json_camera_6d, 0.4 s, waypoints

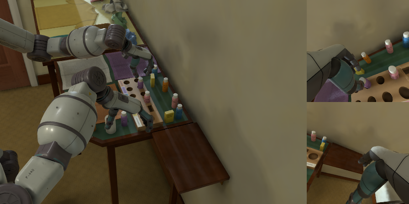R -92 84 1231, -3 73 68, 100 -1 6, 119, tips 21 -14 152, 30 130 154, 6 130 155. L -55 -139 1643, -2 73 68, -89 29 -35, 32, tips 21 -32 153, 30 -84 155, 6 -85 154. Base. Camera 1134, 3 -73 -68
{"right": {"position": [-0.092, 0.084, 1.231], "rotation": [-0.050, -0.680, 0.732, 0.998, -0.010, 0.059], "gripper": 0.119, "thumb": [0.021, -0.014, 0.152], "index": [0.030, 0.130, 0.154], "middle": [0.006, 0.130, 0.155]}, "left": {"position": [-0.055, -0.139, 1.643], "rotation": [0.455, 0.615, -0.644, -0.890, 0.295, -0.347], "gripper": 0.032, "thumb": [0.021, -0.032, 0.153], "index": [0.030, -0.084, 0.155], "middle": [0.006, -0.085, 0.154]}, "base": [0.000, 0.000, 0.000]}

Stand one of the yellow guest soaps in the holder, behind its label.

{"right": {"position": [-0.092, 0.084, 1.231], "rotation": [-0.050, -0.680, 0.731, 0.998, -0.010, 0.060], "gripper": 0.119, "thumb": [0.021, -0.014, 0.152], "index": [0.030, 0.130, 0.154], "middle": [0.006, 0.130, 0.155]}, "left": {"position": [-0.010, -0.163, 1.678], "rotation": [0.144, 0.669, -0.729, -0.989, 0.080, -0.122], "gripper": 0.033, "thumb": [0.021, -0.031, 0.153], "index": [0.030, -0.084, 0.155], "middle": [0.006, -0.085, 0.154]}, "base": [0.000, 0.000, 0.000]}
